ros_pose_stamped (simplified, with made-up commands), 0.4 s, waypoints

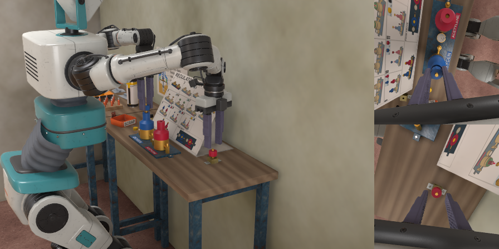R 449 -252 73, 0 0 -100, 97 24 0, 42. L 348 62 136, 0 0 -100, -95 -31 0, 27. Base. Camera -354 -1477 629, 47 82 -32, 87 -50 0
right_pose: {position: {x: 0.4486, y: -0.2517, z: 0.0725}, orientation: {x: -0.616, y: -0.788, z: 0.000, w: 0.000}}
right_gripper: {position: 0.0422}
left_pose: {position: {x: 0.3485, y: 0.0616, z: 0.1362}, orientation: {x: 0.809, y: -0.588, z: 0.001, w: 0.000}}
left_gripper: {position: 0.0269}
base: {forward: 0.0000, left: 0.0000, turn_left: 0.000}

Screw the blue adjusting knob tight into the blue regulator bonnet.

left_pose: {position: {x: 0.3487, y: 0.0619, z: 0.1365}, orientation: {x: 0.832, y: -0.556, z: 0.001, w: 0.000}}
left_gripper: {position: 0.0421}
